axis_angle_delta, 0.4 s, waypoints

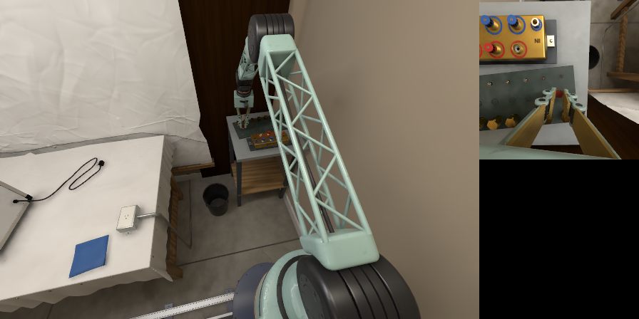R 1020 -34 68, 1 0 -100, 16 99 0, 18. Camera 56 194 859, 63 -13 -77, -20 -98 0

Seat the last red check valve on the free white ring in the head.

position: -6.7 -5.6 2.8; rotation: 0.38 0.93 -0.02 0.4; gripper: 1.2
